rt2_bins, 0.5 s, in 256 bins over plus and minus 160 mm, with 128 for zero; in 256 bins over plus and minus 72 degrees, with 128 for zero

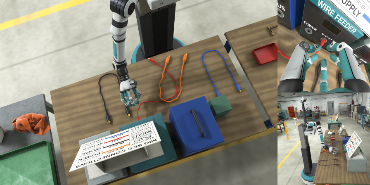R 585 -396 146, 90 -1 -44, -17 -93 -33, 39, tips 0 -28 147, 26 -8 146, 16 22 147, -16 22 146, -26 -8 147. Base. Camera 1017 -365 1490, -34 2 -94, 33 94 -10

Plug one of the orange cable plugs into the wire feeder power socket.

0 102 147 127 155 146 113 169 128 126 128 130 127 128 129 130 128 127 130 128 126 127 128 128 128 128
